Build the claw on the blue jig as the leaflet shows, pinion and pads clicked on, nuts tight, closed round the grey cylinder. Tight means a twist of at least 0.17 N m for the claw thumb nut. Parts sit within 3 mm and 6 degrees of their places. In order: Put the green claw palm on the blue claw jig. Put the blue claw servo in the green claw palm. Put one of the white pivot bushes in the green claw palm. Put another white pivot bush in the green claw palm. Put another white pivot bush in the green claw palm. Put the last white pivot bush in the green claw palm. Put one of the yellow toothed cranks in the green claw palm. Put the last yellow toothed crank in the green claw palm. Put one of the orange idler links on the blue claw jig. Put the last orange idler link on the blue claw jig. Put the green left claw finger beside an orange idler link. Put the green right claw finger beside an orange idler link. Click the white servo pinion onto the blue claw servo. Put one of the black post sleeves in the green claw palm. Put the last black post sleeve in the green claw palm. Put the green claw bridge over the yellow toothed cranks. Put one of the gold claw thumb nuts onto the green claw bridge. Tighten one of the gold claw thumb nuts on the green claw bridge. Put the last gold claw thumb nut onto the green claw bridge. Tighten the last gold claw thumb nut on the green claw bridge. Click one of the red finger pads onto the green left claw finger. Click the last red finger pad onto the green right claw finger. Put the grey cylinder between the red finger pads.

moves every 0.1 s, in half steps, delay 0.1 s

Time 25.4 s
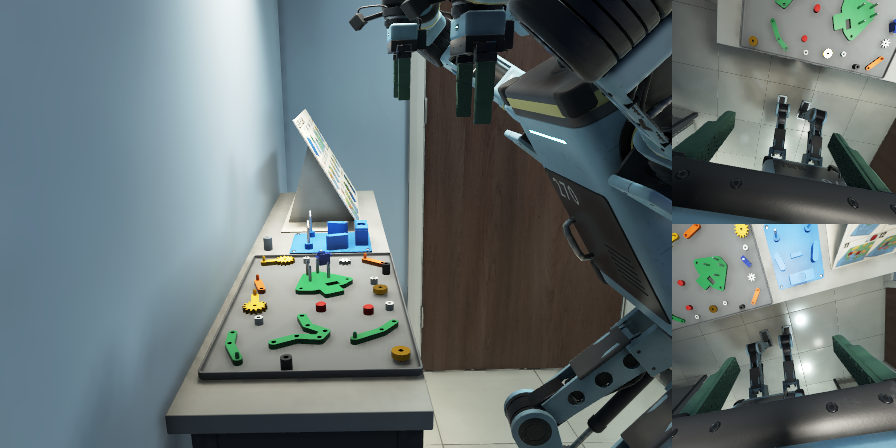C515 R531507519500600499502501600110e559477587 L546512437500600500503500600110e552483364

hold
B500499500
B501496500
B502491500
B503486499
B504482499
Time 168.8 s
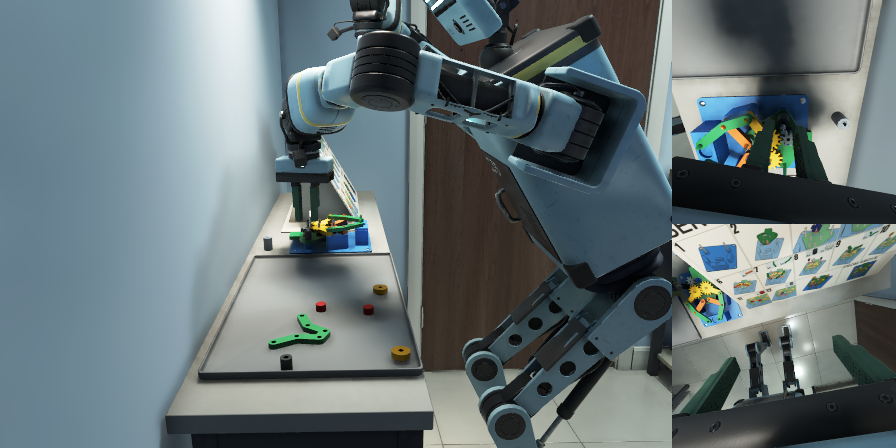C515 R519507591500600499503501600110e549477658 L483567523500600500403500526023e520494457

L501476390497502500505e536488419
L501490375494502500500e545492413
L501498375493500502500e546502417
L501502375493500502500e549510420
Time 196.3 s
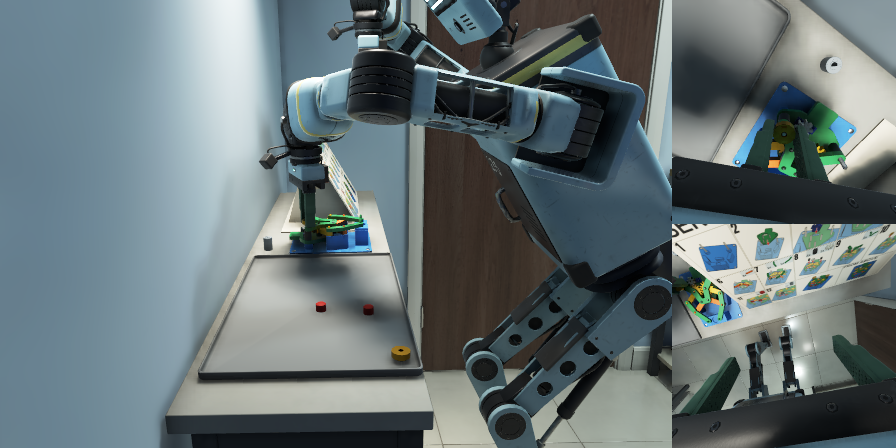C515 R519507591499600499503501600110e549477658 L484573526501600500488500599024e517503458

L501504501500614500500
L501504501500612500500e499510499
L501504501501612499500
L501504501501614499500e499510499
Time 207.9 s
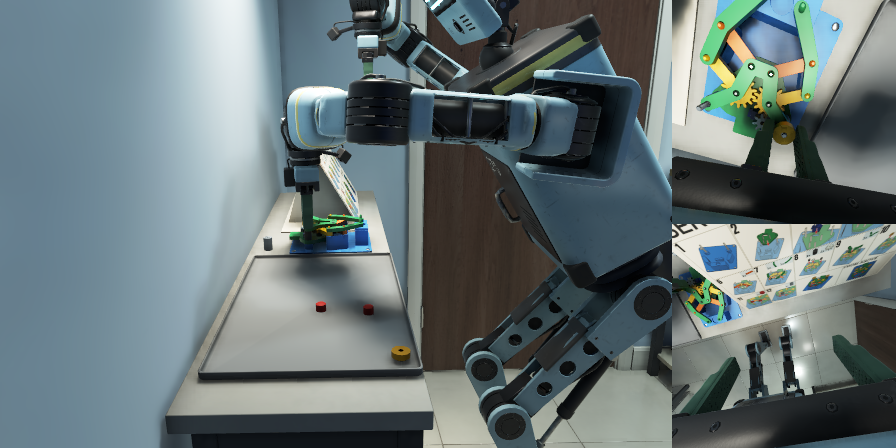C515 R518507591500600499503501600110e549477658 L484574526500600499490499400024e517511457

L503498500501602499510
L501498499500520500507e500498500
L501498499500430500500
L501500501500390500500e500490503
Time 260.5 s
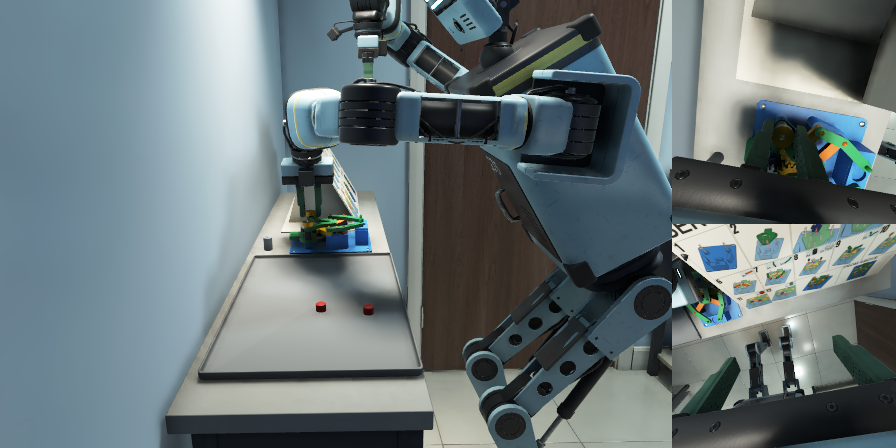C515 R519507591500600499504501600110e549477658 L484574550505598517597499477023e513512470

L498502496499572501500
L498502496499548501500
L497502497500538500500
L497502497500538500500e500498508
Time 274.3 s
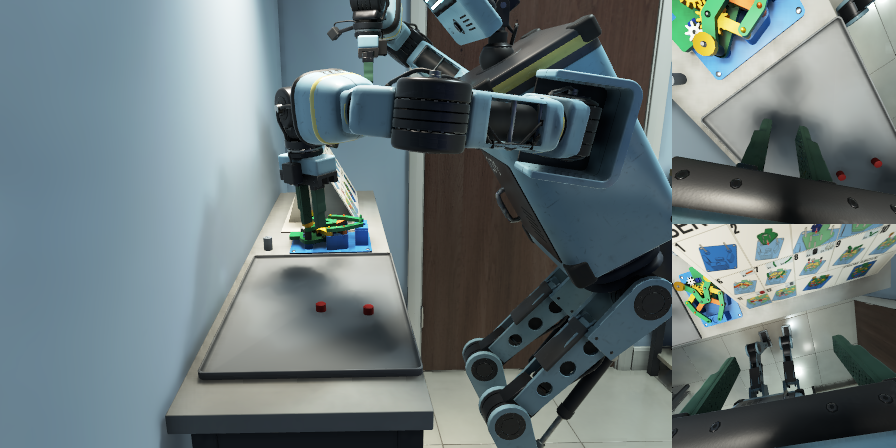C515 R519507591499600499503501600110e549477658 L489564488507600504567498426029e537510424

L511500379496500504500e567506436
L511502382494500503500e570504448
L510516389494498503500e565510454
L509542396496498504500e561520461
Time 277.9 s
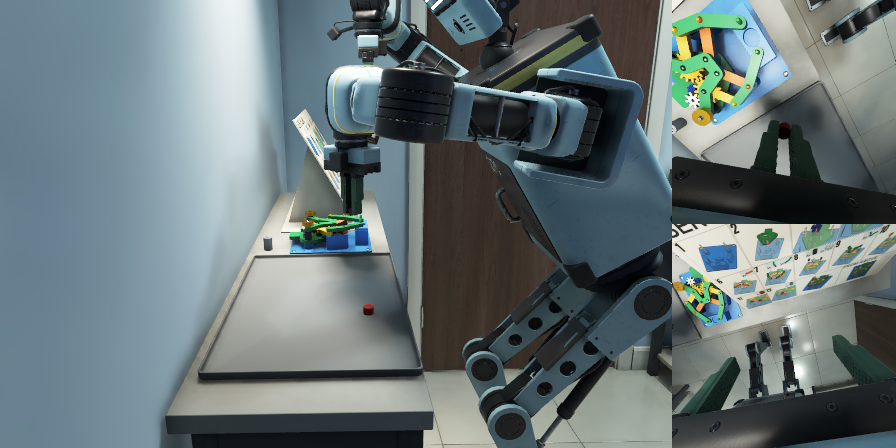C515 R519507591500600499503501600110e548477658 L509563517501600498570498428013e522505445

L517522579
L510530545
L505522518
L500508506
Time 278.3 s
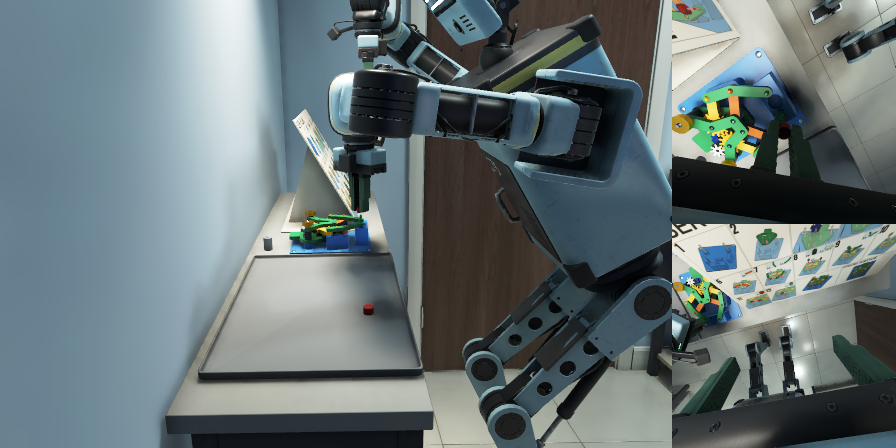C515 R519507591500600499503501600110e548477658 L512568532501600499570498428013e517508456

hold
hold
hold
L500504500500498500500
L500508500
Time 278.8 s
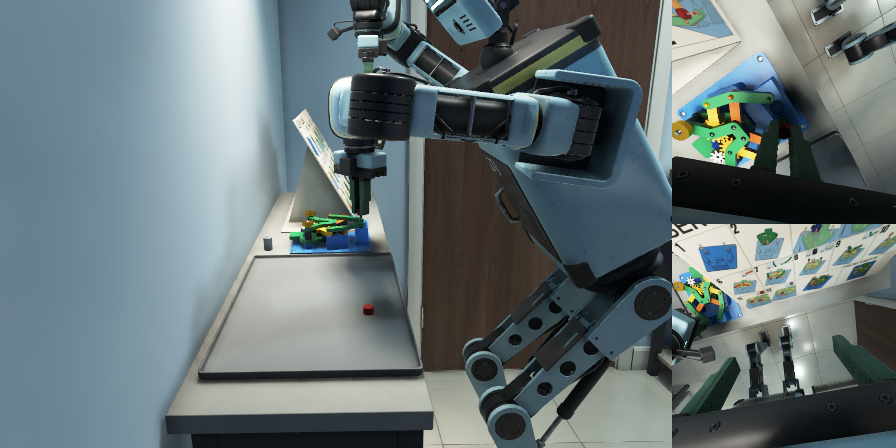C515 R519507591500600499503501600110e548477658 L512569533501600499570499429013e517508456

L500510500
L500510500501500501500
L500510500
L500510500
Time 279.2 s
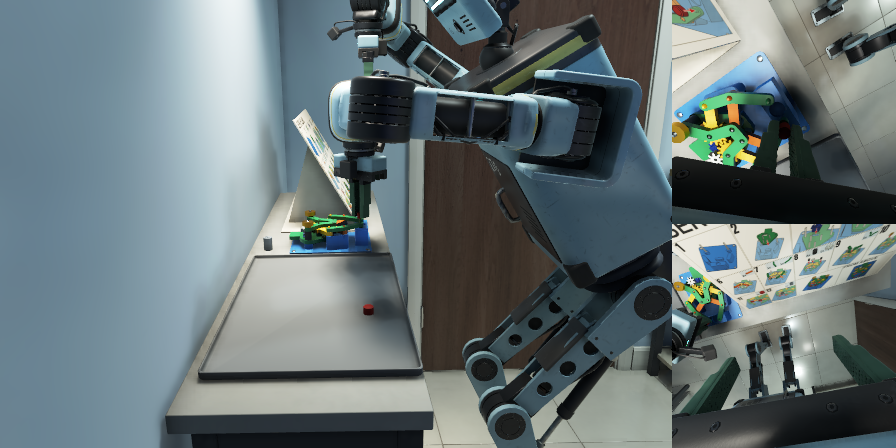C515 R519507591500600499503501600110e548477658 L512571533501600500570499429013e517509456

L500510500
L500512500e500498500
L500512500
L500512500
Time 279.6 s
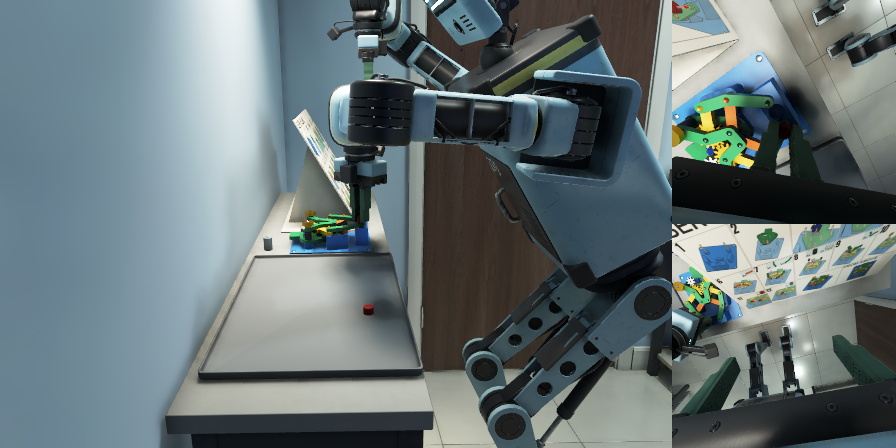C515 R519507591500600499503501600110e548477658 L512573533500600500571500429014e517509456

L500516500
L500520500
hold
L499500501
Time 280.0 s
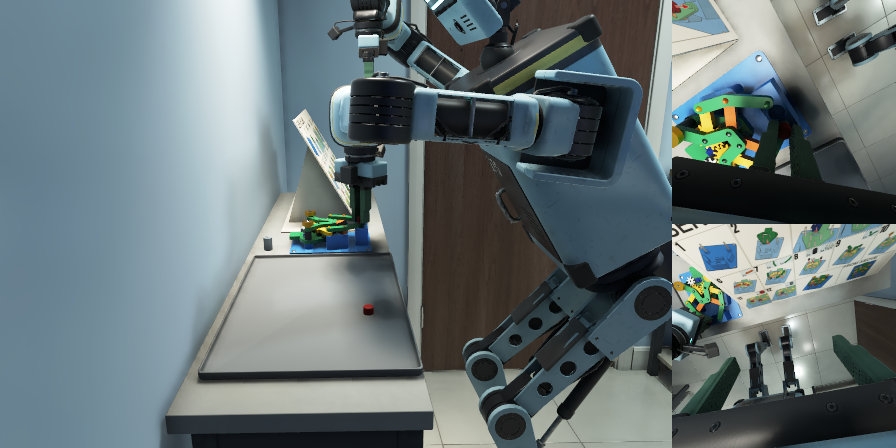C515 R519507591499600499503501600110e548477658 L512573533500600500571500429015e517509456

hold
hold
hold
hold
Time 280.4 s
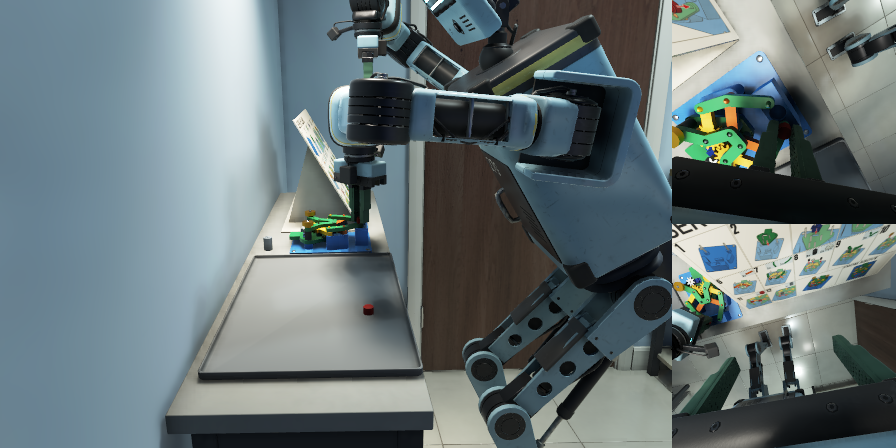C515 R519507591500600499504501600110e548477658 L512573533501600500571499429015e517510456

hold
L503500497
L506500497
hold
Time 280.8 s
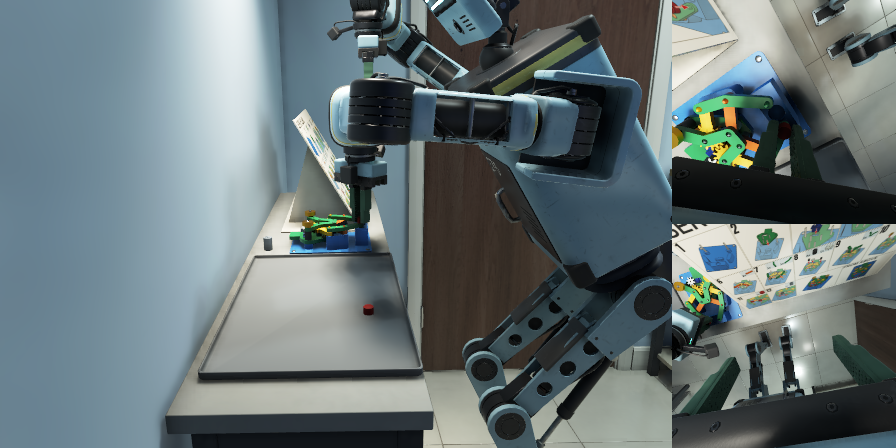C515 R519507591500600499503501600110e548477658 L512573533500600500570500429015e517510456

L501502499499500499510
L500502500
L500500500500500500500
hold
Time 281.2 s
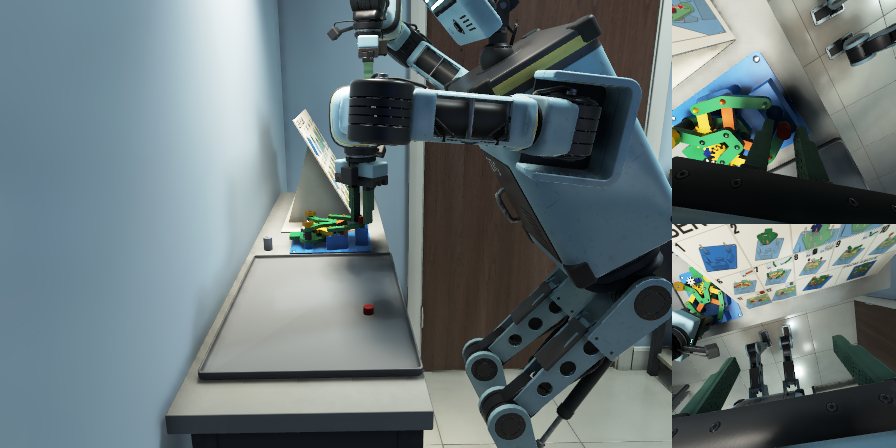C515 R519507591500600499503501600110e548477658 L513573533501600499570499429025e517510456

L500496500
L500478500
L500462494
L500458459
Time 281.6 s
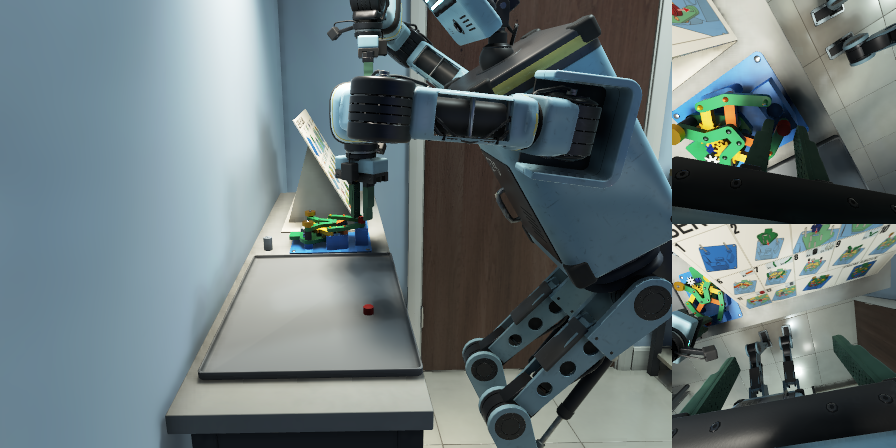C515 R519507591500600499503501600110e548477658 L512569532501600500570499429025e518508455

L499468415500500500505
L500482391e551496397
L499494383e562502394
L498500381499502499500e570506401
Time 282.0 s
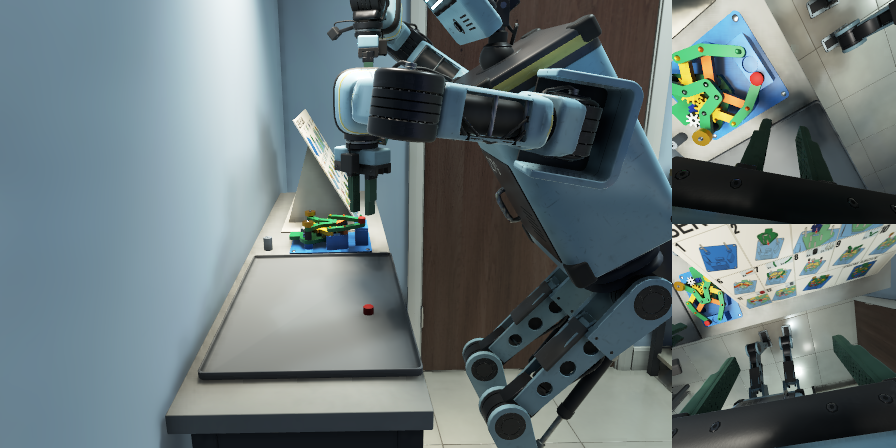C515 R519507591499600499503501600110e548477658 L512564510500600500570500429030e528507435

L498500381
L499500380
L499500380
L501500381500502500500
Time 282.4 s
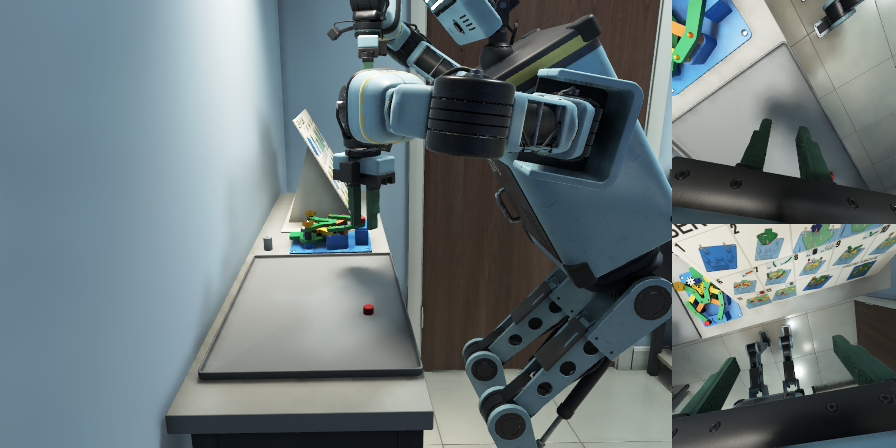C515 R519507591500600499503501600110e548477658 L512564484501600500570499428030e547510415

L499500383
L498502381e592516454
L498508381e586512463
L498530392
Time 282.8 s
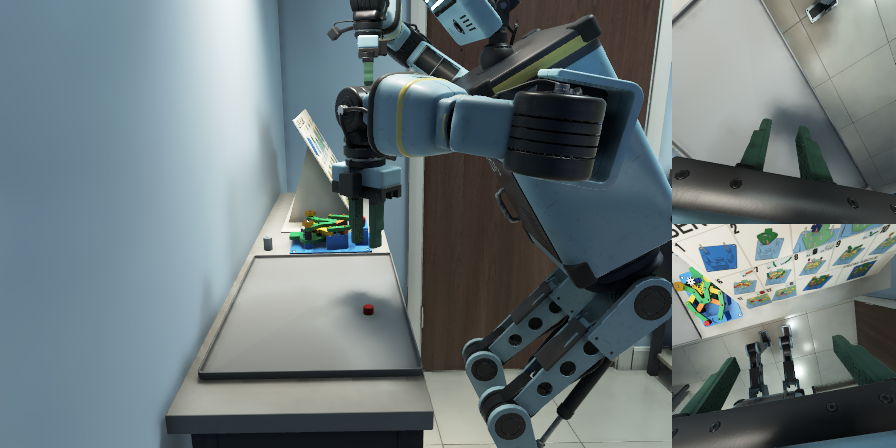C515 R519507591500600499503501600110e548477658 L512565458501600500569500428030e567514404

L499552409
L500564441497502500500
L499560475
L498536493
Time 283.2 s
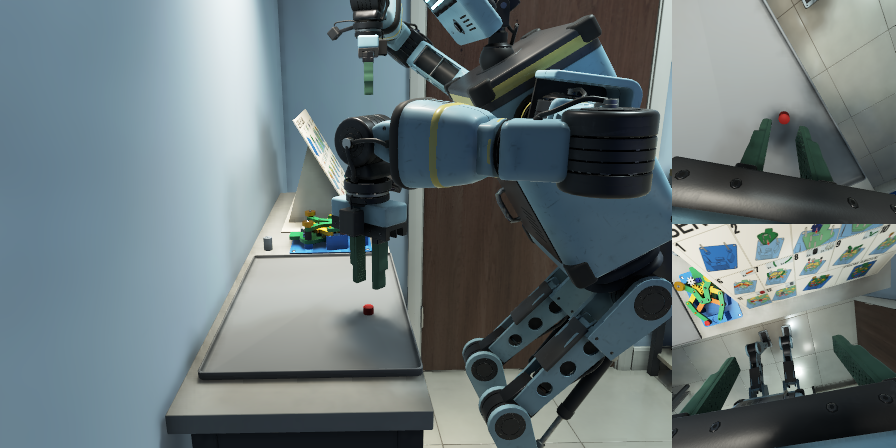C515 R519507591500600499503501600110e548477658 L512577444501600499568499427030e575518401

L499512499
hold
hold
L500514503
L500530503
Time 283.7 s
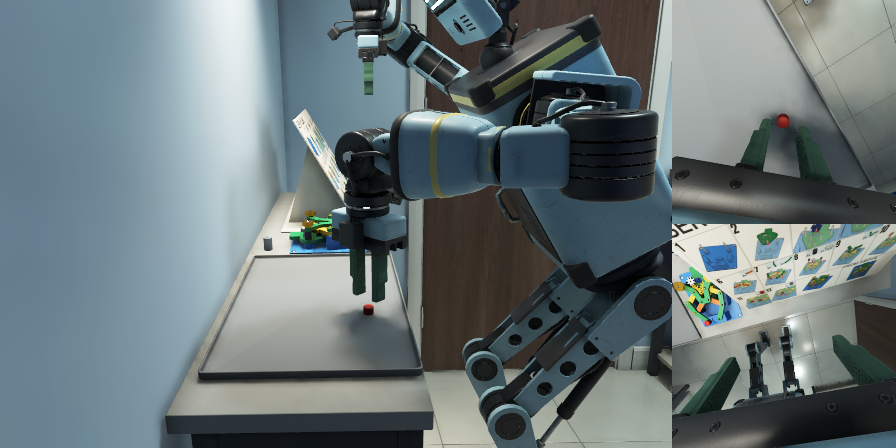C515 R519507591500600499503501600110e548477658 L512579444501600499569499427030e575519401

L500532500
L500526500
L500514500
L500504500500500500470
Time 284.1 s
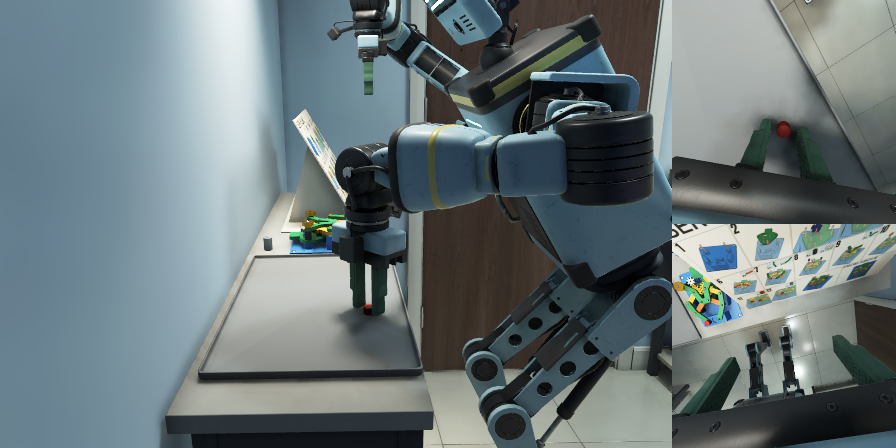C515 R519507591500600499503501600110e548477658 L512585444501600499569499427030e575520402

hold
hold
hold
L500496500
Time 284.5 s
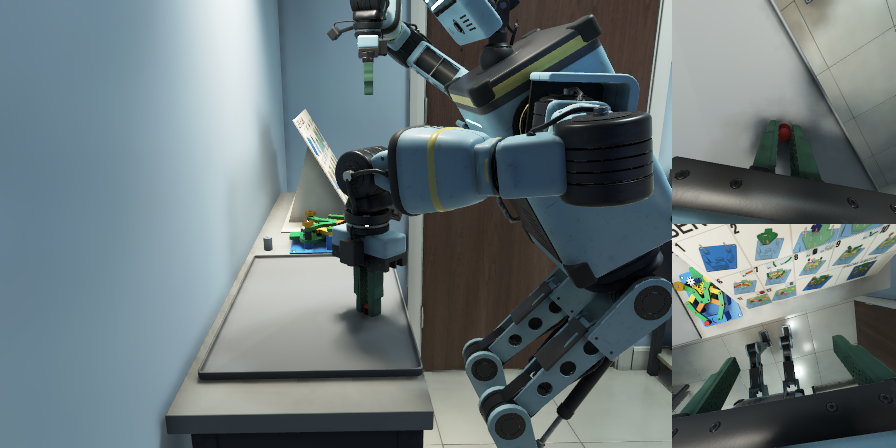C515 R519507591500600499503501600110e548477658 L512585444501600499569499427013e575520402

L500474500
L500448506
L499424521
L500410541501498499500
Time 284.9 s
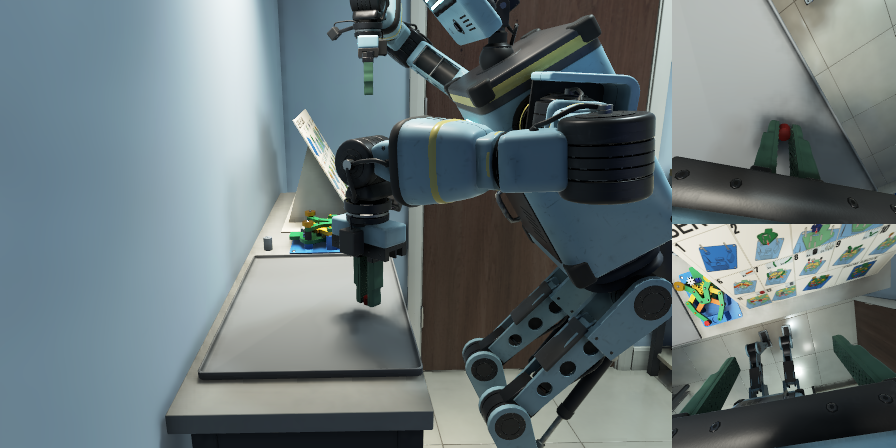C515 R519507591500600499503501600110e548477658 L512578445501600499569499427013e574518402

Re500500500 L501424569e455474516
L501452596e434472524
L499478610500500500500e419476534
L499494616e414480543
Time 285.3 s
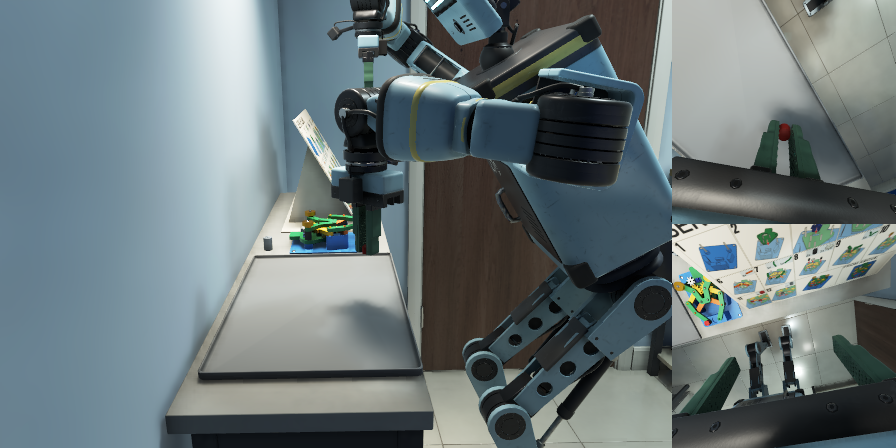C515 R519507591500600499504501600110e548477658 L512563462501600499569499428013e561513407

L501500617e413480550
L502500619e410478562
L501500620e411480570
L501500617500498500500e414480581
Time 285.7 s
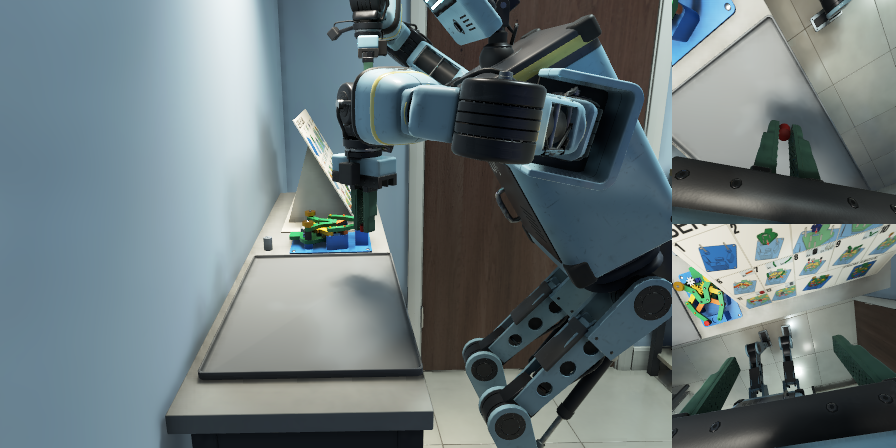C515 R519507591500600499503501600110e548477658 L512563488501600499569499428013e541508420

L501500617
L501500617
L501500617
L499500616e445488601
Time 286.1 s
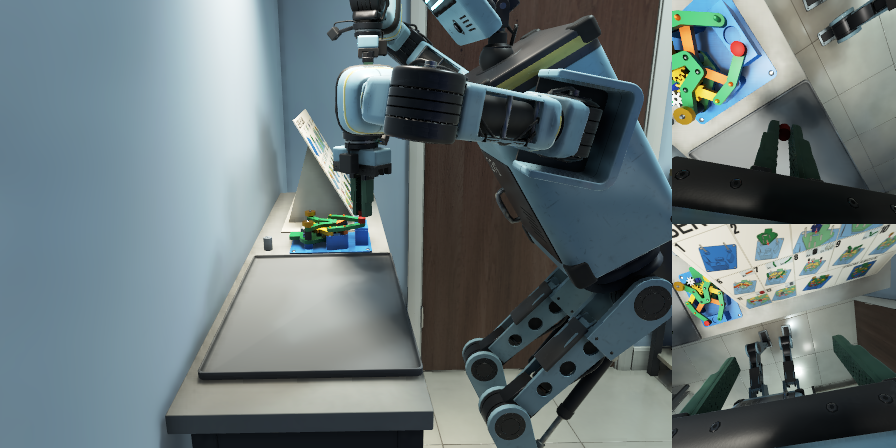C515 R519507591500600499503501600110e548477658 L512563514501600499570498429013e524506441

L500504615503498500500e453492607
L500512606e463500602
L500524576e476508573
L500530547
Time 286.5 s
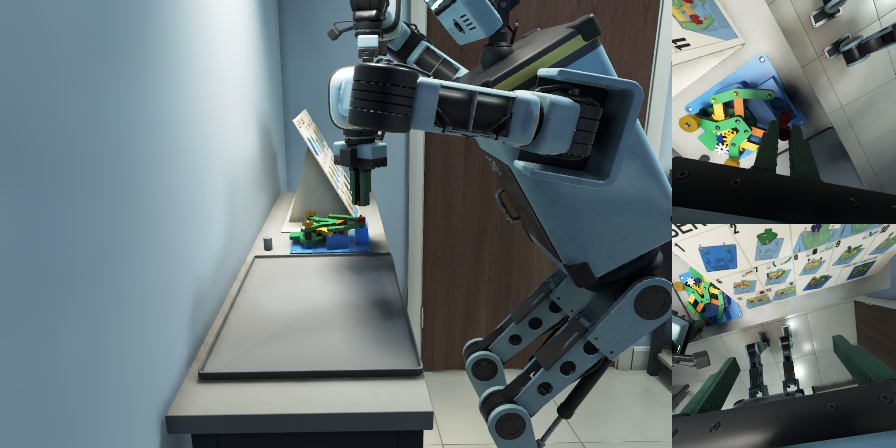C515 R519507591500600499503501600110e548477658 L512565538501600499571499429013e516505462

L499522518
L499508504
hold
hold
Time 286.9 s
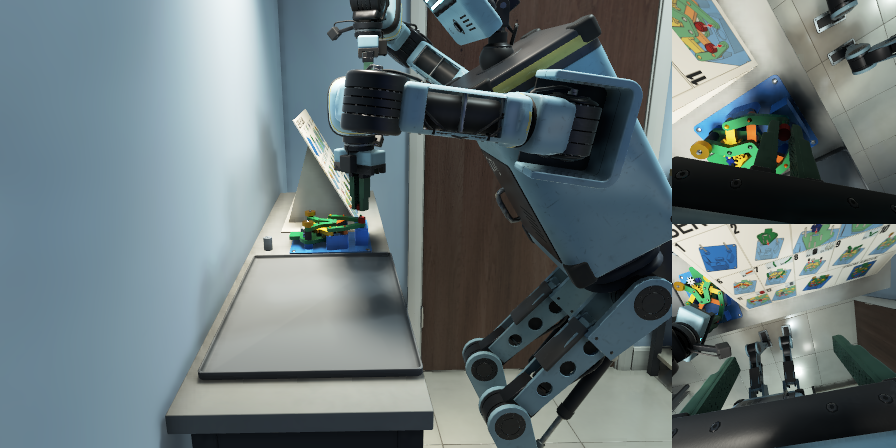C515 R519507591500600499503501600110e548477658 L512569542501600500571499429014e515507465

L501502499
L501506499
L499508499
L499510499
L500510500
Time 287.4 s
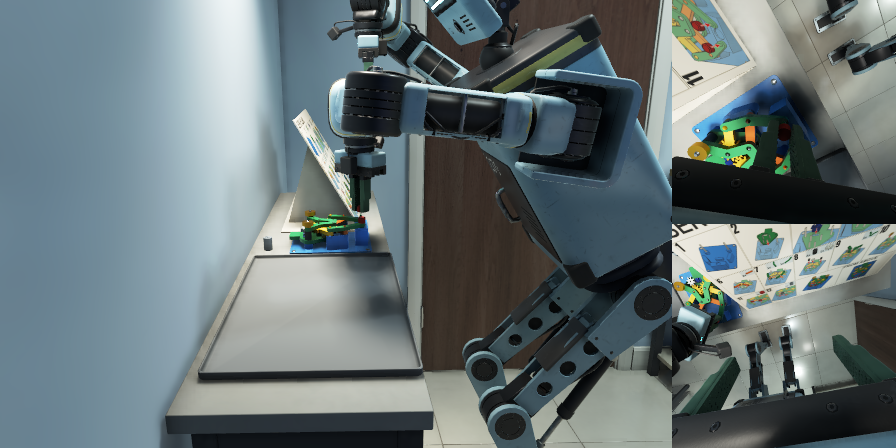C515 R519507591500600499503501600110e548477658 L512570542501600500571499429014e515508464

L500510500
L500510500
L500510500
L500510500
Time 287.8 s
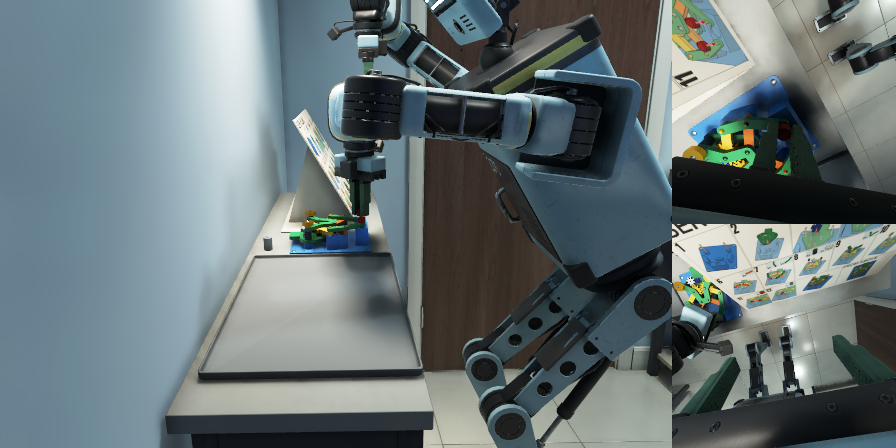C515 R519507591500600499503501600110e548477658 L512572542501600500571499429015e515509465

L500510500
L500512500
L500514500
L500516500
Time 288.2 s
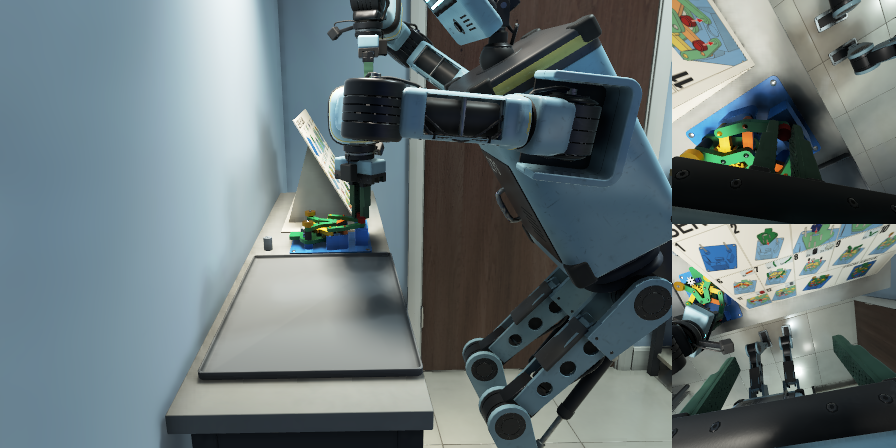C515 R519507591499600499503501600110e548477658 L512573542501600500571500429015e515510465

hold
hold
L501506501
L502500504
hold
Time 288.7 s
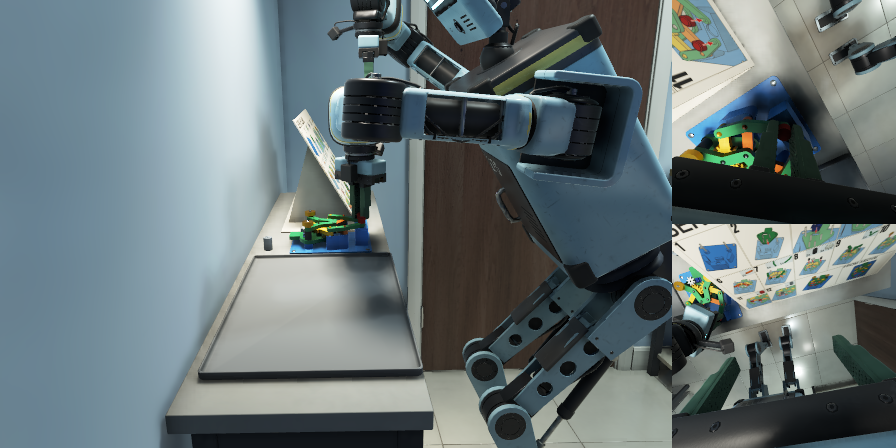C515 R519507591500600499503501600110e548477658 L512574542501600500571500429015e515510465

L501498501500500500510
hold
hold
hold
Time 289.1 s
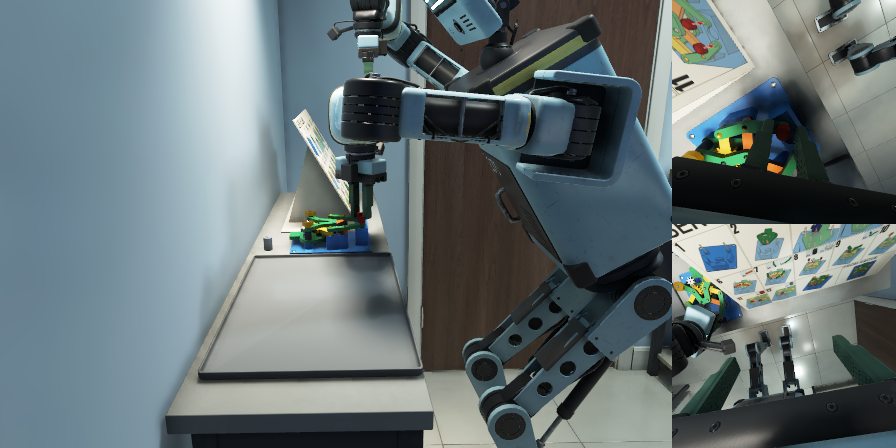C515 R519507591500600499504501600110e548477658 L513573542501600500571499429025e515509465

L500498500
L500482500
L496466499500496500500
L473462494501472499500
L450466489503444497508e508480483
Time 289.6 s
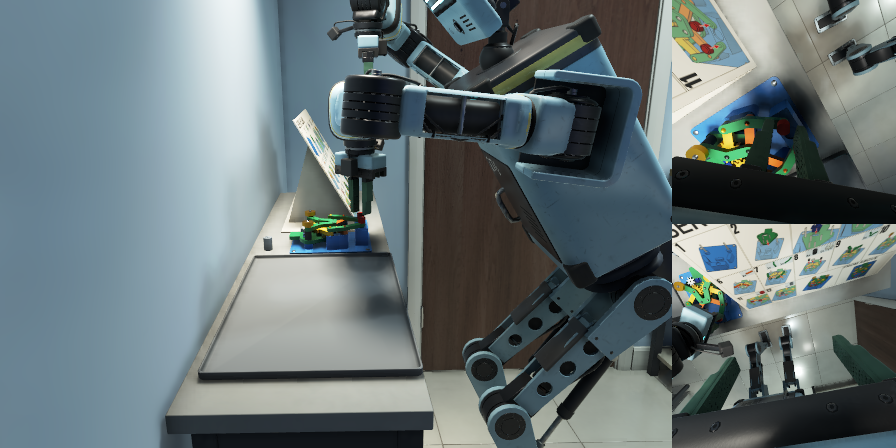C515 R519507591500600499503501600110e548477658 L511569542501600500573499432025e515507464

L440478485506432497500e506484484
L439490487507430498500
L443498488507430498500
L446500488507430498500
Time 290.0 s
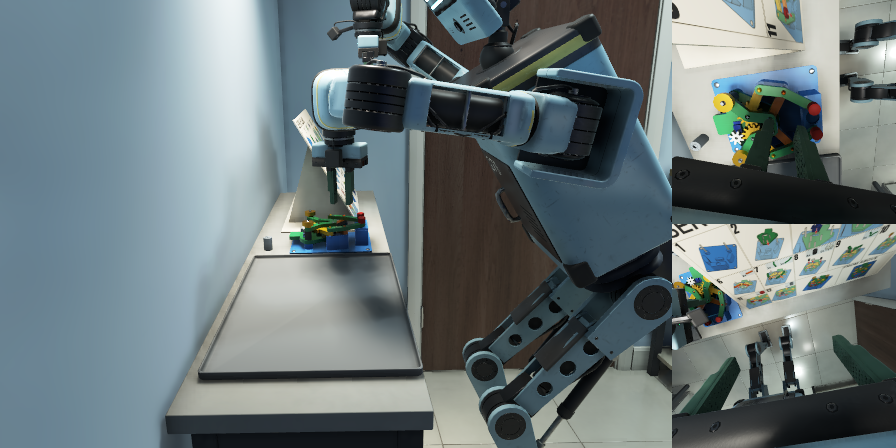C515 R519507591500600499503501600110e548477658 L498565539502600505597499477025e516506461

L446500488506430500500
L447500489506428503500e503496494
L449500488506428503500e503494494
L449498488506430503500e501494499
